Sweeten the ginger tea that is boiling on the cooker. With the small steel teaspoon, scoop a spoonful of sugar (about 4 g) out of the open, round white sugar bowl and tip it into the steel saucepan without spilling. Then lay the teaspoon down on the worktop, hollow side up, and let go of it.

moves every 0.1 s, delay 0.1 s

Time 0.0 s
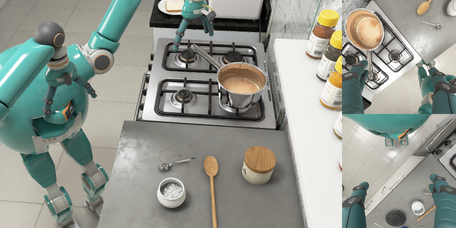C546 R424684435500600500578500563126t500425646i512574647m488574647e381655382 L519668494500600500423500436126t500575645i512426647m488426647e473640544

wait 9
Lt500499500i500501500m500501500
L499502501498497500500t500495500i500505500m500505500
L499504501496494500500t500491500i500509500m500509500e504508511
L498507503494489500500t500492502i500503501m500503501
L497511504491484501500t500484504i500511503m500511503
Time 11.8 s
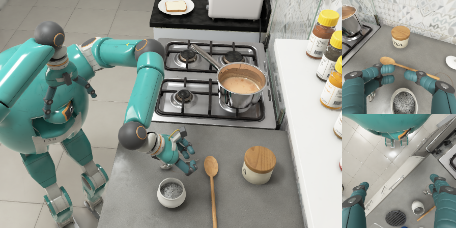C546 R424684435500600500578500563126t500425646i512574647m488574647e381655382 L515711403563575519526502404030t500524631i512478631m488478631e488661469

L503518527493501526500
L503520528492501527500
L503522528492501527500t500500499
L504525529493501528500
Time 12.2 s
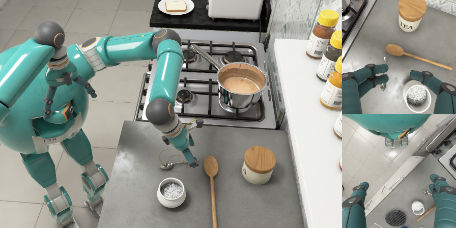C546 R424684435500600500578500563126t500425646i512574647m488574647e381655382 L516719415530595509524501403040t500529631i512472631m488472631e501666487

L503526527494501526500
L503525524494501523500
L502520519495500519500
L501514514496500513500
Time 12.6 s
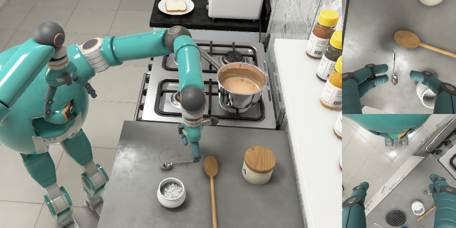C546 R424684435500600500578500563126t500425646i512574647m488574647e381655382 L516730426495600499522500403040t500529630i512472631m488472631e508674501

L501508508498500508500
hold
L500501500500500501500
hold
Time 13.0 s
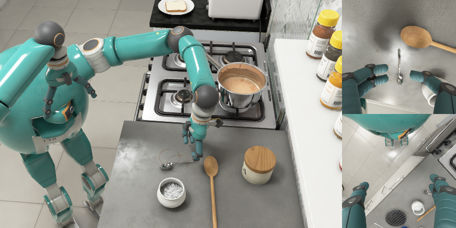C546 R424684435500600500578500563126t500425646i512574647m488574647e381655382 L516733428485599496522500403040t500529630i512472631m488472631e509676504

hold
L500504500t500494500i500505500m500505500
L499509500500499500500
L498516500500497500500i500505500m500505500
L498521500500496500500t500498500i500505500m500505500e501503501
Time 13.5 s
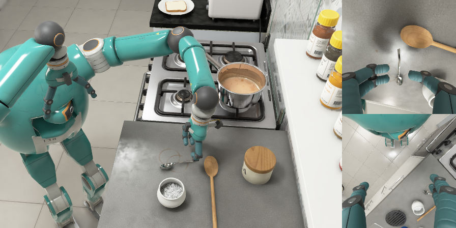C546 R424684435500600500578500563126t500425646i512574647m488574647e381655382 L516735428485599496523500403031t500524630i512476631m488476631e509677504

L499525500500497500500i500504500m500504500
L499525499500497500500t500498500i500503500
L499522499t500499500i500501500m500501500
L499516499t500499499i500502499m500502499
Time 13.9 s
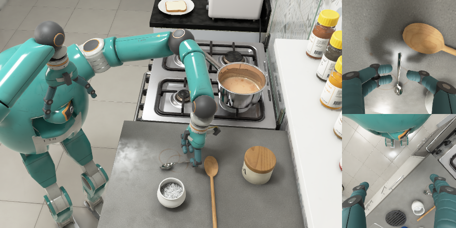C546 R424684435500600500578500563126t500425646i512574647m488574647e381655382 L515746428485599496528500404025t500522630i512480631m488480631e510680503

L500511500t500498500i500501500m500501500
L500508501t500499499m500501499
L500505500t500501500m500500501
L500504500t500499500
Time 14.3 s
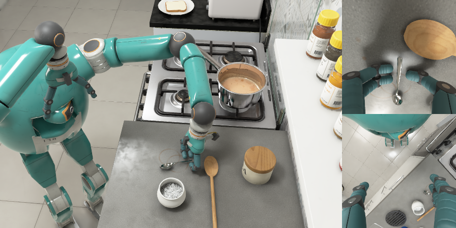C546 R424684435500600500578500563126t500425646i512574647m488574647e381655382 L515750428485599496528500404022t500521629i512482630m488482630e510681503

hold
Li500499502
hold
Li500498503m500500499
Lt500496500i500502502m500505499
Lt500495500i500503502
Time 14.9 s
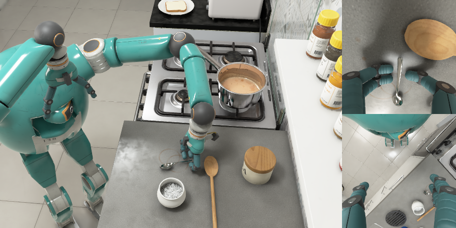C546 R424684435500600500578500563126t500425646i512574647m488574647e381655382 L515750428485599496528500404020t500519629i512482629m488482631e510681503

Lm500505500
Lt500497500i500503501m500505500
Lt500497500i500503502m500505500
Li500503502m500505500
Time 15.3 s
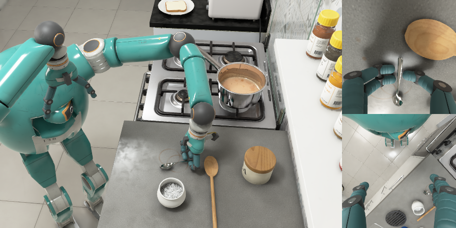C546 R424684435500600500578500563126t500425646i512574647m488574647e381655382 L515750428485599496528500404010t500514629i512485629m488489630e510681503

Lt500497500i500503502m500505500
Lt500497500i500503502m500505500
Lt500501500i500503502m500500501
Li500503502m500499500
